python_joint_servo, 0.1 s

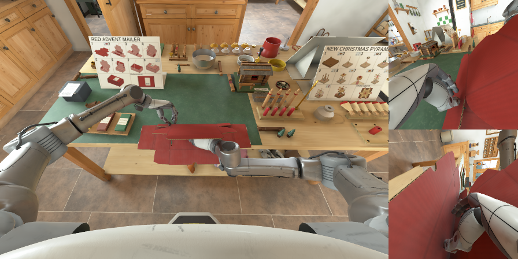R joints 34 41 -83 107 -31 -39 29, 543 -34 776, 76 -4 -65, 14 98 10, 67, tips 12 9 133, 23 93 135, 6 92 135, -11 94 131. L joints 42 44 -48 91 95 -55 -19, 608 117 820, -30 -29 -91, -50 86 -11, 10, tips 16 -38 135, 25 -63 135, 6 -64 135, -11 -64 131. Torso joints 740. Base. Head 0 54. Camera 125 1 1429, 58 0 -81, 0 -100 0
right.servo_j([0.586, 0.718, -1.451, 1.872, -0.534, -0.677, 0.498])
right.gripper.move(0.067)
right.move_thumb(0.012, 0.009, 0.133)
right.move_index(0.023, 0.093, 0.135)
right.move_middle(0.006, 0.092, 0.135)
right.move_ring(-0.011, 0.094, 0.131)
left.servo_j([0.730, 0.760, -0.835, 1.595, 1.665, -0.961, -0.330])
left.gripper.move(0.010)
left.move_thumb(0.016, -0.038, 0.135)
left.move_index(0.025, -0.063, 0.135)
left.move_middle(0.006, -0.064, 0.135)
left.move_ring(-0.011, -0.064, 0.131)
torso.move(0.740)
base.move(0.000, 0.000, 0.000)
head.move(0.000, 0.949)

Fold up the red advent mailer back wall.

right.servo_j([0.562, 0.711, -1.433, 1.841, -0.555, -0.642, 0.527])
right.move_thumb(0.012, 0.010, 0.135)
right.move_index(0.024, 0.093, 0.135)
right.move_middle(0.006, 0.093, 0.135)
left.servo_j([0.728, 0.759, -0.837, 1.595, 1.667, -0.964, -0.326])
left.gripper.move(0.018)
left.move_thumb(0.015, -0.030, 0.136)
torso.move(0.739)
